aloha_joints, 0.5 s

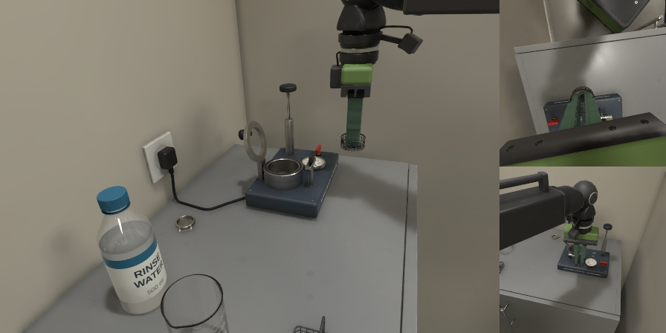R joints 79 195 0 -90 -40, 188 -701 983, 0 0 -100, 63 78 0, 10. Torso joints 739. Camera 554 -229 1239, -27 -84 -47, -93 35 -9
[1.376, 0.195, -0.001, -1.575, -0.697, 0.09, 0.739]

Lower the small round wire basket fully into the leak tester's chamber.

[1.267, 0.271, 0.001, -1.569, -0.632, 0.12, 0.739]
